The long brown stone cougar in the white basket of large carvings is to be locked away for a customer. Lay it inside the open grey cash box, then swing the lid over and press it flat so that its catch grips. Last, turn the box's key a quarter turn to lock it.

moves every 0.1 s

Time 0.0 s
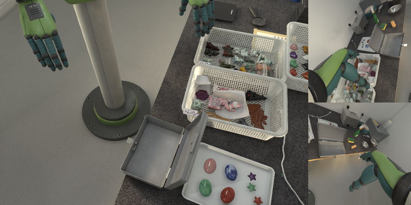C557 R433619369500600500542500409096t515488623i521606624m504606625r487607622l472604602e337586387 L528625407500600500457500590096t515512623i521394624m504394625r487393622l472396602e568608492

Lr500501500
L503504498500497501500t500494501i500506501m500506500r500506500l500504502
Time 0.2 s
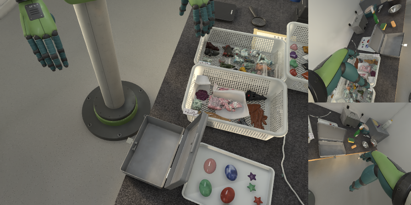C557 R433619369500600500542500409096t515488623i521606624m504606625r487607622l472604602e337586387 L529625407500600500456500590096t515512623i521395624m504394625r487394622l472396602e568608492

L508511494500492501500t500489501i500511501m500512500r500512500l500509504
L512518490500486502500t500488501i500512501m500512500r500512500
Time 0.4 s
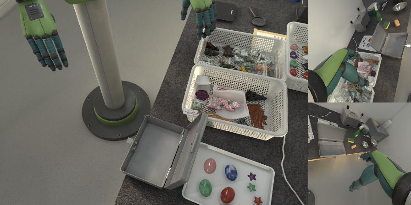C557 R433619369500600500542500409096t515488623i521606624m504606625r487607622l472604602e337586387 L531628405498600500449499586085t515503624i521404626m504403625r487403622l472402605e568609492

L515524487500481503500t500487500i500512500m500512500r500512500
L515528486500477504500t500488500i500511500m500512500r500512500l501505503
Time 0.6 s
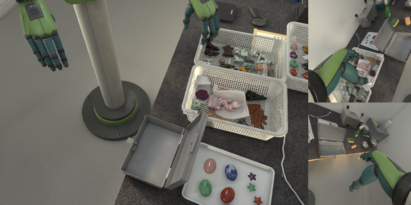C557 R433619369500600500542500409096t515488623i521606624m504606625r487607622l472604602e337586387 L534633402496600499436498577070t515496624i521411626m504410625r488410622l472405606e567611490

L515530487500473504500t500488500i500510500m500512500r500512500l501510503
L514531488500471505500t500498500i500500499m500501500r500505500l501510502
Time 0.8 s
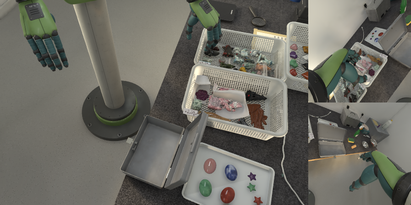C557 R433619369500600500542500409096t515488623i521606624m504606625r487607622l472604602e337586387 L537640399492600498422495562057t515489624i521417626m504417625r488418622l473412609e566614486

L512530488500471505500t500489500i500505500m500502500r500504500l500509501
L512528489500471504500t500499500i500503500m500503500l500502500
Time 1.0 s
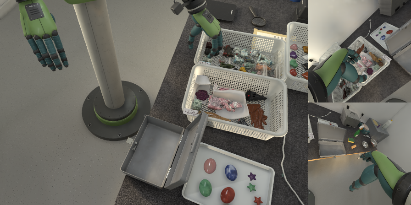C557 R433619369500600500542500409096t515488623i521606624m504606625r487607622l472604602e337586387 L540647397489599496410492543053t515485625i521418625m504417625r488419622l473417609e564618483

L511527490500472504500t500497500i500505500m500505500r500503500l500503500
L511526490500472504500t500495500i500503500m500502500e490513483
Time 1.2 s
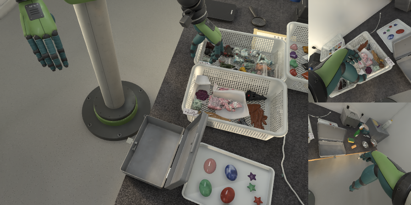C557 R433619369500600500542500409096t515488623i521606624m504606625r487607622l472604602e337586387 L542653394487599493403488523050t515485625i521421625m504420625r488420622l473418609e562622479

L511526490500471505500t501482497i500509499m500504499e491510482
L511526490500471505500t500497500i500503500m500502500e493502483
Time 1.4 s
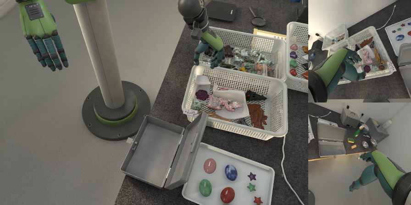C557 R433619369500600500542500409096t515488623i521606624m504606625r487607622l472604602e337586387 L544658392484598490401484501036t516475623i521426625m504422625r488421622l473419609e559624475

L511526490500472504500t500506500i500498500m500501500e495495483
L511525489500472504500e495494483
